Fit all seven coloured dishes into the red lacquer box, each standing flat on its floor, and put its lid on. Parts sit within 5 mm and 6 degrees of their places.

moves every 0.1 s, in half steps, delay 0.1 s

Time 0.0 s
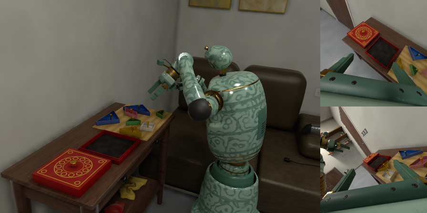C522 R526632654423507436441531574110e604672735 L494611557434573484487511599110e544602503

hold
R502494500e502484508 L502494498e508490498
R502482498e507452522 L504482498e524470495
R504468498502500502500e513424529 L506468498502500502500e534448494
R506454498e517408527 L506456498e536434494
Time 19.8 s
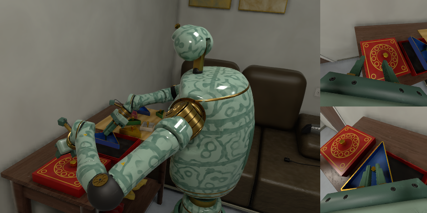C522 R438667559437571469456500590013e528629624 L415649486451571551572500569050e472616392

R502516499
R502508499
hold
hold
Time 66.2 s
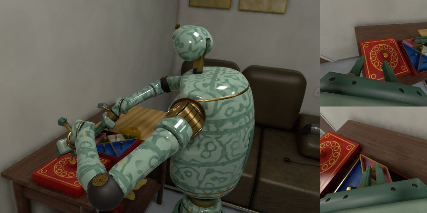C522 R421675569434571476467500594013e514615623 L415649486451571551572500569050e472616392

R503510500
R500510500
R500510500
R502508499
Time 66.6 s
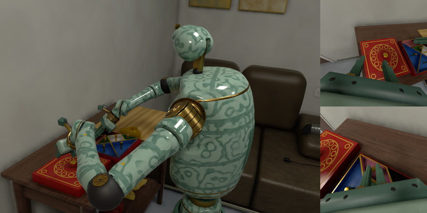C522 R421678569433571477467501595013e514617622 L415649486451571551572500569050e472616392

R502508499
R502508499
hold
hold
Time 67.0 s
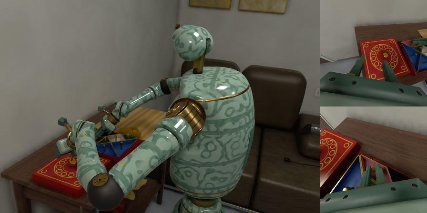C522 R421679569433571477467500595013e514618622 L415649486451571551572500569050e472616392

R500498500500500500500
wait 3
R502498499500500500527
R501500502
R501502502
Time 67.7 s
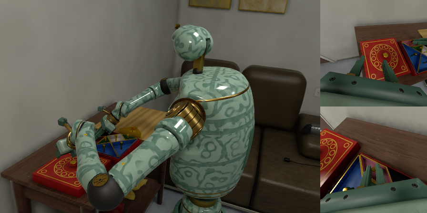C522 R421679569433571477467500595013e514618622 L415649486451571551572500569050e472616392

R501502502502502499500
hold
R502486499500500500500
R503464500
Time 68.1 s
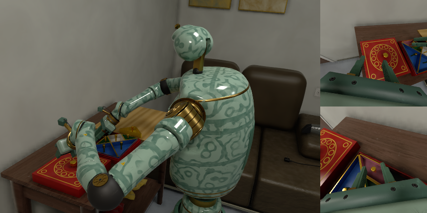C522 R421679569433571478468500595040e514618622 L415649486451571551572500569050e472616392

R516448513500510500500
R537442527500526497500
R562458548502542496500
R580480561502554496500
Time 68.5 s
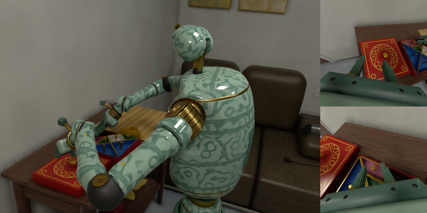C522 R425670572432572483476500597040e518614626 L415649486451571551573500569050e472616392

R591496568502560496500
R595500570499564496500
R596500571499564496500
R598502570501564494500
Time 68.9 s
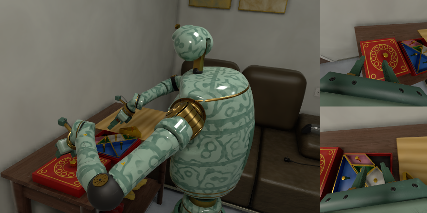C522 R443667586434574512519500598040e529615631 L415649486451571551573500569050e472616392

R595506567501562494500
R593510564499558496500
R577512551499548496500
R552514532500532497500
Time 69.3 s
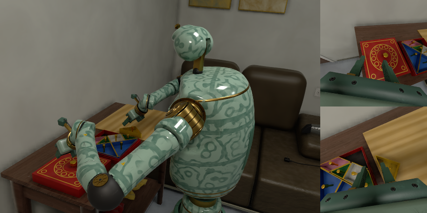C522 R463668600447576539559500580040e539615634 L415649486451571551573500569050e472616392

R528512519500518497500
R516508510500512497500
R511504507
R507502502500502500500
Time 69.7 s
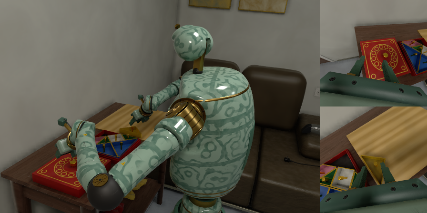C522 R471670606456577547573499569040e542616635 L415649486451571551572500569050e472616392

hold
hold
hold
R491508515
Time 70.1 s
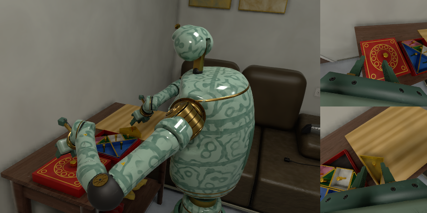C522 R472671606456577547573499569040e542616635 L415649486451571551572500569050e472616392

R483520527
R485530525
R491534518
R496528508
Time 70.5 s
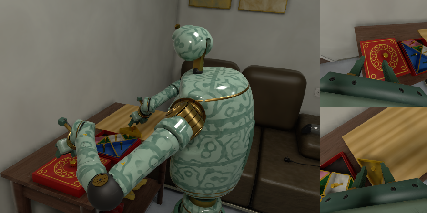C522 R469676610457577547573499568040e542616635 L415649486451571551572500569050e472616392

R500518503
R500508500
hold
hold
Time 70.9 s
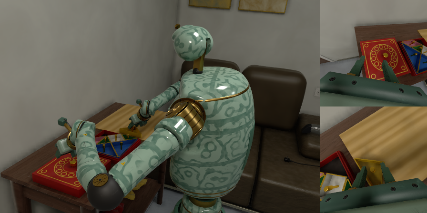C522 R468679611456577547573499569040e543618634 L415649486451571551572500569050e472616392

R502498499500500500460
hold
R500500500
hold
hold
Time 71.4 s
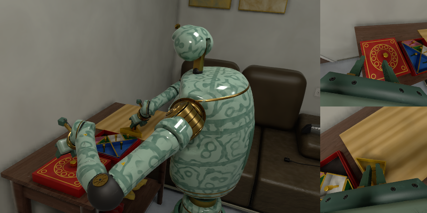C522 R468679611456577547573499569013e543618634 L415649486451571551572500569050e472616392

hold
R500476500500500503500
R496448498500498503500
R481422492500488500500
R462414482500476500500
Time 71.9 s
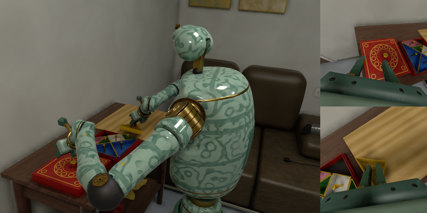C522 R468672611455577546572500570013e543616635 L415649486451571551572500569050e472616392

R432438470500460500500e477472503
R406472460500444500500
R395492454498436501500
R397500452500436503500
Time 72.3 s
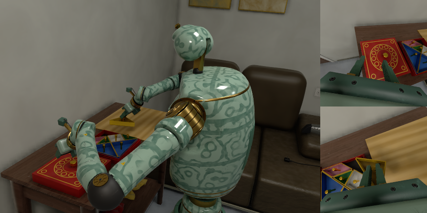C522 R449661602441577525539500592013e536611635 L415649486451571551572500569050e472616392

R404514454500440503500
R419528460500448503500
R451536475500468503500
R482536491500488500500
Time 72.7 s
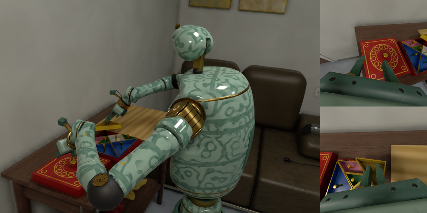C522 R432666594435576503504500600013e528613631 L415649486451571551572500569050e472616392

R499530498
R503518500
R503508500
hold
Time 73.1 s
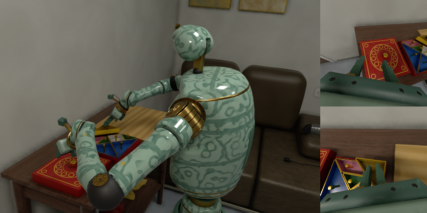C522 R431671594436577502503500600013e528615630 L415649486451571551572500569050e472616392

hold
R500500500
hold
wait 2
R502498499500498500500
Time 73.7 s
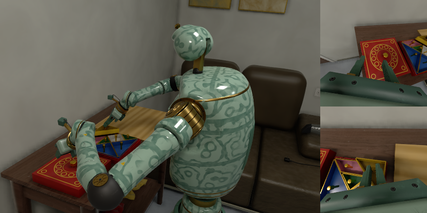C522 R431671594436577502503500600013e528615630 L415649486451571551572500569050e472616392

R500500497500496500500
R500502497
R502506499
R502510499
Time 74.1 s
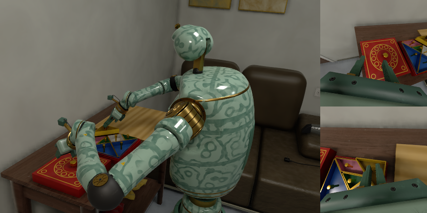C522 R431672594436577501502500600013e528615630 L415649486451571551572500569050e472616392

R502510499
R502510499
R503510500
R501510502501498502500
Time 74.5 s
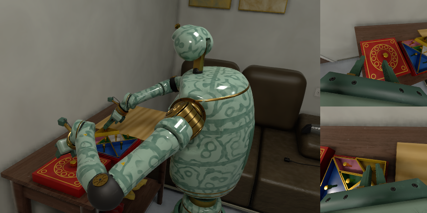C522 R431675594436577501502500600013e528616630 L415649486451571551572500569050e472616392

R500508500
R502510499
R502510499
R502510499
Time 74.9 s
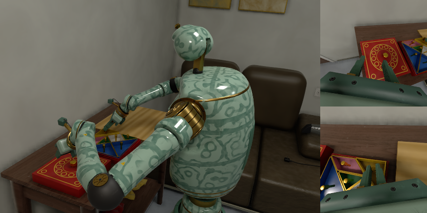C522 R431677594435576501501500600013e528618629 L415649486451571551572500569050e472616392

R500508500
R501510502
R503508500
R502504499
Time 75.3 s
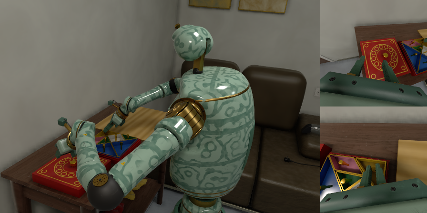C522 R431679594435576501501500600013e528619629 L415649486451571551572500569050e472616392

hold
hold
R500498500
hold
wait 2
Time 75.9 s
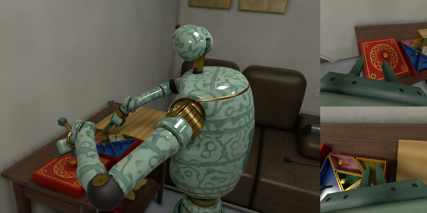C522 R431679594435576501501500600013e528619629 L415649486451571551572500569050e472616392

R500500500500500500527
R502502499
hold
R502502499
R500498500
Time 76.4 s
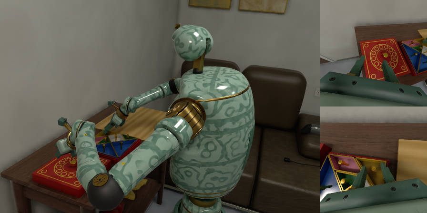C522 R431680594435576501501500600040e528619629 L415649486451571551572500569050e472616392

R501478502
R503454500
R517430505498498501500
R539420513500496503500 L501498502
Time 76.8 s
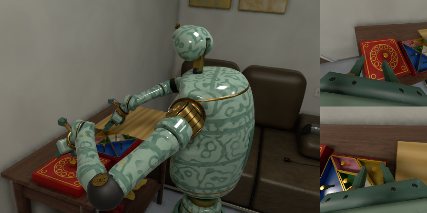C522 R431675594435576501501500600040e528617630 L415649486451571551572500569050e472616392

R573444523499490506500 L505498525
R602478530499484508500 L508500551
R617496536499482508500 L511506584
R621498535499482508500 L512516604
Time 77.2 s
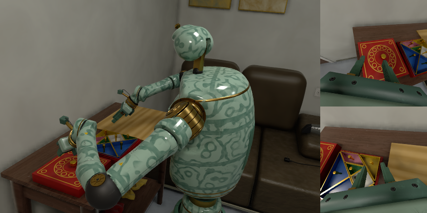C522 R446664598432573496494500600040e544608637 L415649491451571551573500569050e469619396

R617498533499482508500 L508550583
R610498531498484507500 L508586548
R584498522498488507500 L505584519
R554498513498492504500 L504560505
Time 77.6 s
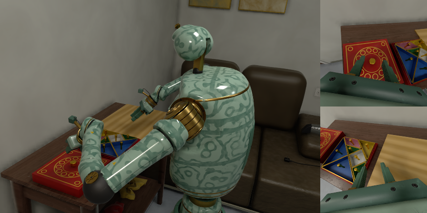C522 R473663607428569486481500598040e574593638 L418662509452571551573500569050e465631412

R530500509498494501500 L502534499
R517502505 L502520499
R510502502
R506500501 L500504500
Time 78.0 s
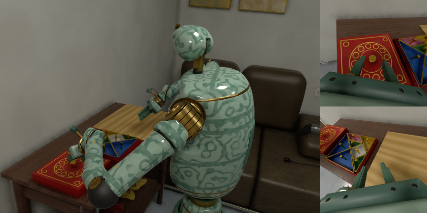C522 R478663608428567483478500598040e578590637 L417668509451571551572500569050e466633412

hold
hold
hold
L493506508
L484514515
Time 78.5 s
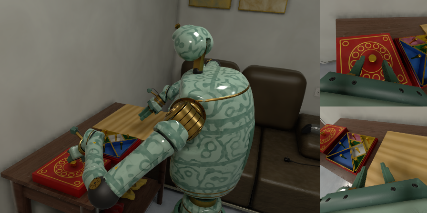C522 R479663608428567483478501598040e578590637 L417669509451571551572500569050e467633412

L481522518
L484526515498500501500
L489526509
L495524504
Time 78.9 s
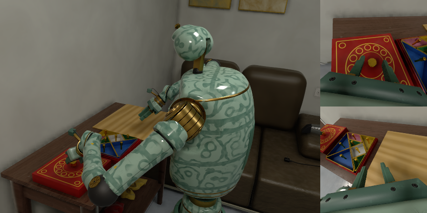C522 R479663608428567483478501598040e578590637 L414673513451571551572500569050e466635416

L498518501
L500512500
hold
hold
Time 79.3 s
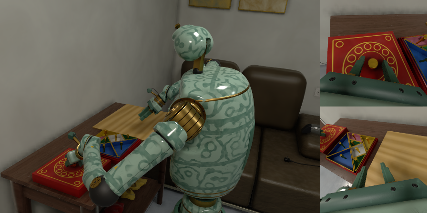C522 R479663608428567483478501598040e578590637 L413677513451571551572500569050e466637418

hold
L500500500500500500460
L500500500500500500460
L502500499500500500461
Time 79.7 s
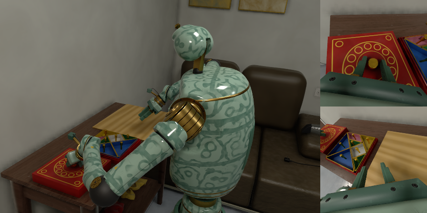C522 R479663608428567483478501598040e578590637 L413678513451571551572500569027e466637418

hold
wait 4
L500472500
L501440504
L507406518502502499500e478474508
